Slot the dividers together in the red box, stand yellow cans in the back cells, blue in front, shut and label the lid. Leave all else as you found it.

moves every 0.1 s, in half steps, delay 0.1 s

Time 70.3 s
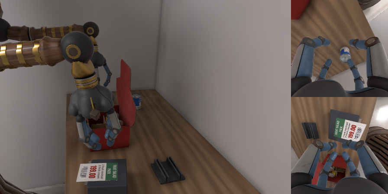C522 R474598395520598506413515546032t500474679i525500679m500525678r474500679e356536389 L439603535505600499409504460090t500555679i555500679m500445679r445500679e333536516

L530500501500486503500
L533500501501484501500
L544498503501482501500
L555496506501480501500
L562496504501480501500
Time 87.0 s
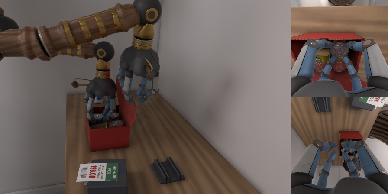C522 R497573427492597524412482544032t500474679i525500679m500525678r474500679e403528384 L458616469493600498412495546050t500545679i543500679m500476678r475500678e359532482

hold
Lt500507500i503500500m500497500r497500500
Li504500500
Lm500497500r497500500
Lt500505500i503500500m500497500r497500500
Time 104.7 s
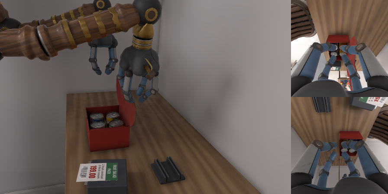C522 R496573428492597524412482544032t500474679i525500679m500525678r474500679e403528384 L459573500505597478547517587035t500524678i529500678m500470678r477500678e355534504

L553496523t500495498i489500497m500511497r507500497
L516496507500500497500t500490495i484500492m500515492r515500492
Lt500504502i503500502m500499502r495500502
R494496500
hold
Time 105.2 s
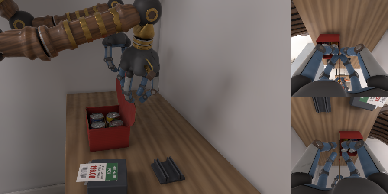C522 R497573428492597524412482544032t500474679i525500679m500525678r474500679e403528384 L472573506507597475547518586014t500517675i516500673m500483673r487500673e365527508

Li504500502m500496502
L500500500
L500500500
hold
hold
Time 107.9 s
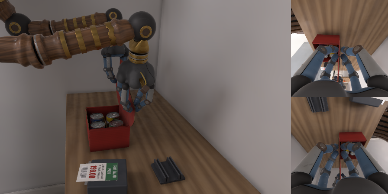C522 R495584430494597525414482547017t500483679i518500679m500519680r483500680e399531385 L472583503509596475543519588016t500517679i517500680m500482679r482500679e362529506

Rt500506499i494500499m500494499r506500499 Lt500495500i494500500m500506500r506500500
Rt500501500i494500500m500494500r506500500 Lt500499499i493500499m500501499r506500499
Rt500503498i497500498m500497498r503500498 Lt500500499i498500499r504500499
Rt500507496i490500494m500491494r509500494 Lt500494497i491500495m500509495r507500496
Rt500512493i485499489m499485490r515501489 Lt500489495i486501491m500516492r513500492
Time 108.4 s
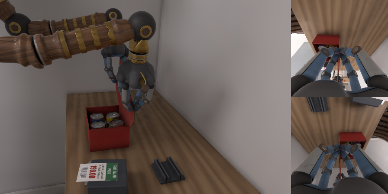C522 R495584430494597525414482547008t500487679i513501679m501514679r488499679e399531385 L472584503509596475543519588010t500515679i513500680m500485679r487500680e362529506

Rt500513493i483499489m499483490r517501489 Lt500486493i480501488m499521489r518499489
Rt500512493m499485491 Li481501488m499519490
Li481501488m499518490
Ri484498490
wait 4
R497494500i484497490m498485491
hold
hold
R497494500 L496498502i481502488m498517490r516498490
hold
R496494502500504500500 L494498500500498500500
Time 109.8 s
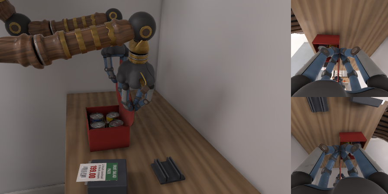C522 R495584430494597525414482547005t500488678i512501678m501513678r489499678e399531385 L472584503509596475543519588005t500513679i511500679m501488679r489501678e362529506

R490494499500516500500i484496490 L489498497501484499500
R480496498500530500500 L483498492503470500500
R477496498500536500500 L479498491501464501500
R476496499500536500500 L480498489500464500500
R479496502500536500500 L481500488500464500500
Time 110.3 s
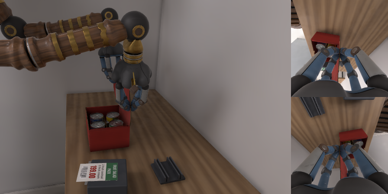C522 R492583430499597526427482565005t500488679i512500678m501512678r489499678e391535385 L469583501514597479522518596005t500513679i511500679m501488679r489501678e355534502

R479496505500536500500m496486492r515502491 L481500488500464500500
R478496506500536500500 L484500485500464500500i481502488m497516490r515497491
R476496508500536500500 L485500483500464500500e483510478
R476496508500538500500 L485498483500464500500
R478496509500538500500 L485498481500464500500
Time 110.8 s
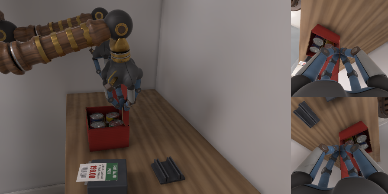C522 R487583430508597525451482585005t500488679i512500678m501512678r489499678e383539385 L465584498520597484491518598005t500513679i511500679m501489679r489501678e349538498

R478496512501536501500 L487498482500464500500
R479498513501536501500i485496491m496486492r515501491 L488500480500464500500
R481496515500536500500 L491498480500464500500
R481496515500536500500 L491498480500464500500
R482496516500536500500 L492498479500464500500t501487493i481503488
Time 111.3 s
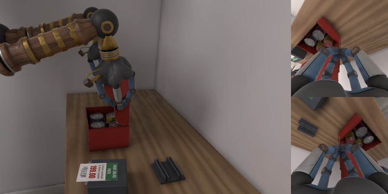C522 R482584432515597521484482597005t500488679i512500678m501512678r489499678e375542386 L463584494524597492458518589005t500513679i511500679m501489679r489501678e344540494

R482496516500536500500 L492500479500464500500
R483496517500536500500 L495500479500464500500
R485496519500536500500 L497500480500464500500
R485496519501536499500 L497500480500464497500t501488492i481504488m497515491r516496490
R486496517501536496500i485495491m495487492r515502491 L498500479501466496500
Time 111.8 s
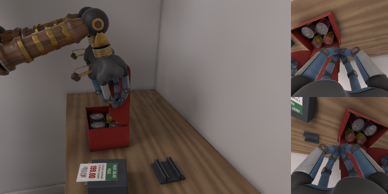C522 R478584437522597514522482596005t500488679i512500678m500512678r489499678e369544388 L462584488526597502427518566005t500513679i511500679m501488679r489501678e342541489

R483498517503534494500 L495502479500466494500
R479500516504534493500 L491506478500466492500
R476506513507530487500t501513493i485494491 L485510481503470486500
R473510508508524480500 L480516481505478480500
R466516501509514473500 L471522484508486472500
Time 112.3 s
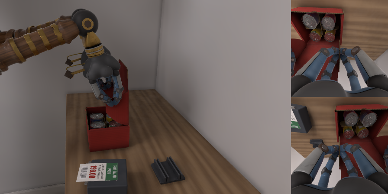C522 R475585440531595509547476585005t500488679i512500678m500512678r489499678e362546388 L461585483531594511413523543005t500513678i511500679m501488679r489501678e338542487

R464524494511506466500 L464528488511494466500
R464528491512500464500 L464532491512500464500
R467530491510496463500 L466534492512504464500
R471534489510496463500 L470538494512504464500
R473538491510496463500 L472540495512504464500
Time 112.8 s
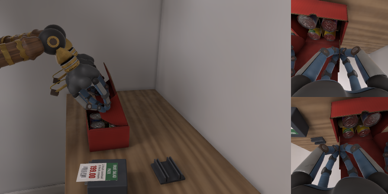C522 R467591439558580515542455579005t500488679i512500678m500512678r489499678e336549378 L454591480556580521421545541005t500513678i511500679m501488679r489501678e314548488

R476540491509496462500 L473542496515504464500t501488493i481505487r516495490
R479540491509498462500 L477544498515504464500
R481540491509498464500 L480544498513504466500
R483540495508498466500t501513492i485493491r515503491 L482542496512502467500
R487526499505498477500 L489528497508502480500
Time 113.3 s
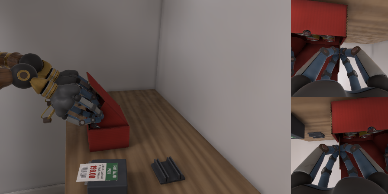C522 R462601437581554523522437575005t500488679i512500678m500512678r489499678e316547370 L448601479579554528440563549005t500513678i511500679m501488679r489500678e294549491

L496510499504502493500
hold
hold
L497498500500500500500
hold
Lt501488493i481506488m496515491
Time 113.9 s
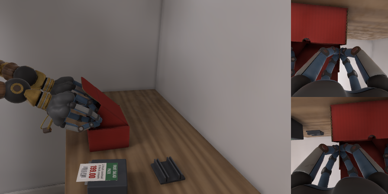C522 R461604436585546525515433573004t500488679i512500678m500512678r489499678e312546370 L447604478584546529446566552005t500513678i511500679m501488678r489500678e292549491

Lt501488493
Rt501511493i487496492m496490494r513503492 Lt501490494i483504490m497513493r513496492
Rt500505497i495497497m498496498r506501497 Lt500496498i493502496m499506497r506498497
R497498500t500499500i501500500m500501500r499500500 L497500500t500501500i501500500m500499500r499500500
Rt500499500m500501500r499500500 Lt500501500r499500500
Rt500499500i502500500m500502500r498500500 Lt500502500i501500500m500498500r498500500
Rt500498500i502499500m499502500r498501500 L500500500t500502499i502500499m499498499r498499499
Rt500495500i505499500m499505500r495501500 Lt500504499i505501499m499495499r495499499
Rt500488499i511499500m499511500r488501500 Lt500511500i513501499m499488500r488499500
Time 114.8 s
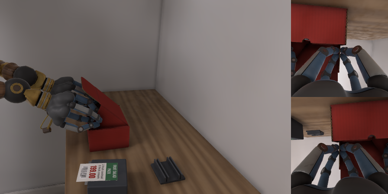C522 R461604436585546525515434573012t500484679i515500678m500515678r485499679e312546370 L447604478584546529446566552012t500516678i514500678m501485678r485501678e292549491

Rt500487499r486501499 Lt500518500i517500500m500484500r481499500
Rr490501500 Lt500520500i519500501m500482501r479499500
Rt500498500m500504501 Lt500518501i519500501m500481501r480500501
Rt500502501r500501501 Lt500513501i520501501m500483501r485500501
Li521502502
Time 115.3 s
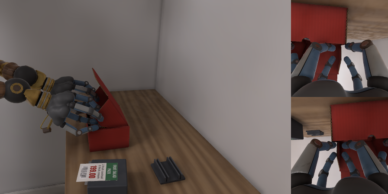C522 R461604437585546525514433573033t500472678i525500678m500525678r472500678e312546370 L447604479584546529446566552057t500540679i531498677m500464679r461500678e292549491

Rr502500500 Lt500503500i521503502m500494500
Li521504503
Li520505503
Li521506503
R494496497 L493506496i521507503
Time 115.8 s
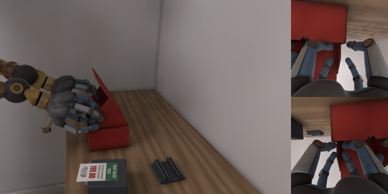C522 R460604437585546525514434573032t500474679i525500678m500526679r474500679e312546370 L448603479584546529446567551070t500545679i540497677m500455679r455500679e292549491

R490494496 L487504493i521507504
R474486492 L476498488i520508504
R457476487 L463490484i518509504
R450474480496498499500 L453476483
R456478474491498497500 L452462484i508507501
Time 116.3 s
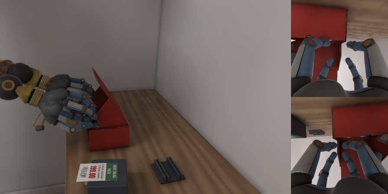C522 R454600434585546525515434574032t500474679i525500678m500526679r474500679e306545368 L442601477584546528446567551070t500545679i555501680m500455679r455500679e288549492

R471490470482496496500 L464438485502502504500i501503500
R485504464469494495500 L483418492500502508500i489497499
R495512459464494494500 L498406496499502510500i486494498
R499512458464494494500 L504398496499502510500i487495498
R496512458463494495500 L506394497499502513500
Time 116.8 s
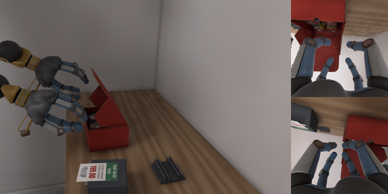C522 R448600423586548516507457590032t500474679i525500678m500526679r474500679e299542363 L436578474581552527442563552070t500545679i548501680m500455679r455500679e283548493

R493512458463494495500 L503394497499502513500i496499499
R495510456464494494500 L506398494499502510500
R495512456463494492500 L512408487499502510500
R495514459462494494500 L529430472499502510500
R496512458463494495500 L547458454497502511500
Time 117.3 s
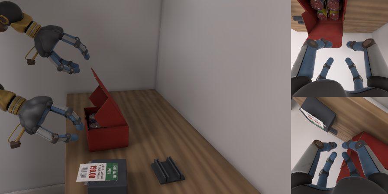C522 R447604412588547506500487599032t500474679i525500678m500526679r474500679e297541361 L439555471576560524438558553070t500545679i545500679m500455679r455500679e293549491

R496512458463494495500 L559480438499502513500
R496512458464494494500 L565490429499502510500
R496512458464494494500 L543494452499502507500
R493512458463494495500 L512496481
R492512459463494495500
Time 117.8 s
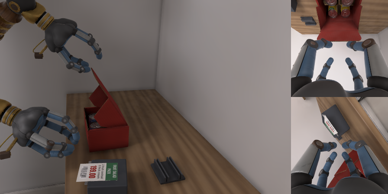C522 R447608398590543495493526596032t500474679i525500678m500526679r474500679e295540360 L453551456571567522433552554070t500545679i545500679m500455679r455500679e319548484

R492512459464494494500
R493512458463492492500
R495512459462492494500
R496512458463494495500
R498512459466494495500
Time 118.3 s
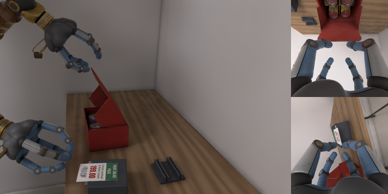C522 R446611387593535488489556582032t500474679i525500678m500526679r474500679e295540359 L452551457571567522434552554070t500545679i545500679m500455679r455500679e318548484

R495508473477496495500
hold
hold
hold
hold
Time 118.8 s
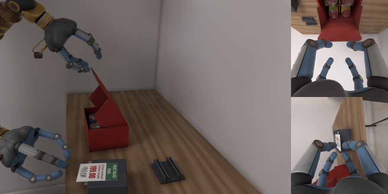C522 R446612382594531486489567573032t500474679i525500678m500526679r474500679e296540357 L452551457571567522434552554070t500545679i545500679m500455679r455500679e318548484

hold
R499500501
R499502501
hold
hold
L483510498503498494500t500498500i499500500m500502500r502500500
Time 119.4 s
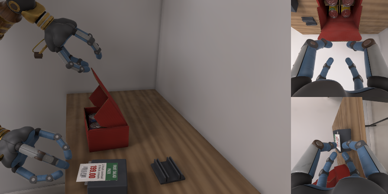C522 R446613383594531486489567574032t500474679i525500678m500526679r474500679e296540357 L452551457571567522434552554070t500545679i545500679m500455679r455500679e318548484

L472522492504496490500t500495500i495500500m500505500r505500500
L473526494503496489500t500495500
L483528498503498491500t500495500i495500500m500505500r505500500
L502536504t500495500i495500500m500505500r505500500
L519542509500500500500t500495500i495500500m500505500r505500500
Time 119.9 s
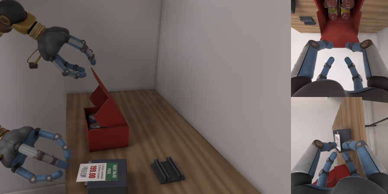C522 R446613383594531486489567574032t500474679i525500678m500526679r474500679e296540357 L448558455575561525436556553059t500539679i540500679m500460679r460500679e310549486

L526544511499500501500t500495500i495500500m500505500r505500500
L524540509499500501500t500495500i495500500m500505500r505500500
L513522507499500501500t500495500i495500500m500505500r505500500
Lt500495500i495500500m500505500r505500500
Lt500495500i495500500m500506500r505500500
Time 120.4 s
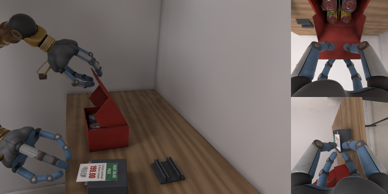C522 R446613383594531486489567574032t500474679i525500678m500526679r474500679e296540357 L454567457574562525435555553044t500531679i533500679m500467679r467500679e312549486

Lt500495500i495500500m500506500r505500500
Lt500495500i495500500m500506500r505500500
Lt500495500i495500500m500506500r505500500
Lt500495500i495500500m500506500r505500500
Lt500495500i495500500m500506500r506500500
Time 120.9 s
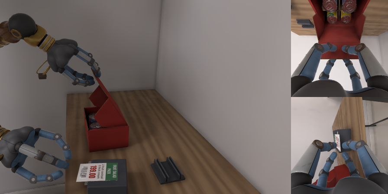C522 R446613383594531486489567574032t500474679i525500678m500526679r474500679e296540357 L454567457574563525436555553029t500524679i526500679m500475679r474500679e312549486

Lt500495500i495500500m500506500r506500500
Lt500495500i495500500m500502499r506500500
Lt500494500i494500500m500500499r506500500
Lt500494500i494500500r506500499
Lt500494500i494500500r501500499
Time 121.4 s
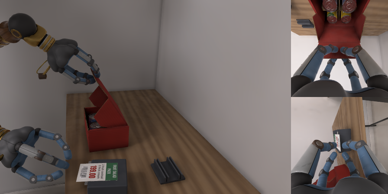C522 R446613383594531486489567574032t500474679i525500678m500526679r474500679e296540357 L454567457574563525436555553016t500515679i518500679m500479679r482500680e312549486

Lt500494500i494500500
Lt500494499i494500499
Lt500500499i493500499
Li493500499
Li493501499
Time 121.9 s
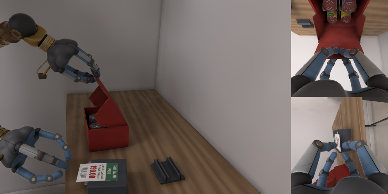C522 R446613383594531486489567574032t500474679i525500678m500526679r474500679e296540357 L454567457574563525436555553013t500512679i512500680m500479679r481499679e312549486

Lt500493497i493500495m500506497r507501496
Lt500489496i489500492m500511495r512501494
Lt500486494i484500489m500515492r516501491
Lt500488494r515501492
Lr515502492
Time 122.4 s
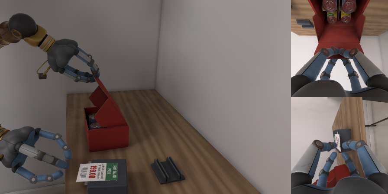C522 R446613383594531486489567574032t500474679i525500678m500526679r474500679e296540357 L454567457574563525435555553006t500508679i511498679m498483677r484498678e312549486

Lm502512493
L494500500
L477514492503500491500t500488493i482502488m503513493r515503491
L456532483505500483500i481502488r516503491
L444546480507500479500r515504491
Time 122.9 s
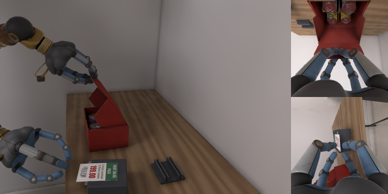C522 R446613383594531486489567574032t500474679i525500678m500526679r474500679e296540357 L451569456576560526437557553005t500508679i511498679m498484677r485498678e309549486

L446554481507500476500
L450558483508500474500
L459556485509500473500
L476536491509500473500t500488492m504511494r514505492
L491512497508502477500
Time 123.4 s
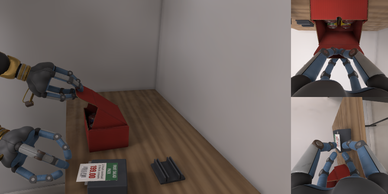C522 R446613383594531486489567574032t500474679i525500678m500526679r474500679e296540357 L439583452587539530451565558004t500508679i510498679m498484676r485498677e293549490

L513482504507502481500
L529460511507500481500
L537456513505500480500
L536464512505500480500t500488493m506512493r515506491
L521486509509500473500i481500488
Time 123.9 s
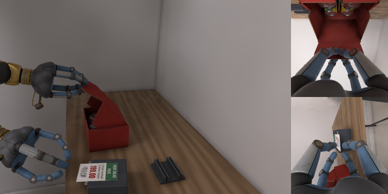C522 R446613383594531486489567574032t500474679i525500678m500526679r474500679e296540357 L447575454593519531465570562006t500508678i511499679m497483677r484498678e295549489

L507508504511500466500m507512493
L499522501512500462500i481501488
L497528500512498462500i481500488
L499534501513498463500i481501488r515507491
L499540501512500464500m507511493
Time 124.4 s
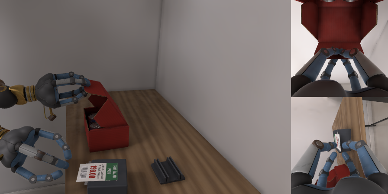C522 R446613383594531486489567574032t500474679i525500678m500526679r474500679e296540357 L447579455594488532485570570005t500508678i511499679m498483677r484498678e300549488

L501544501508500472500
L507544504507500479500
L514540505505500483500m506510495
L516536507504500487500i482502489m506509495
L511522505503500491500r513507493
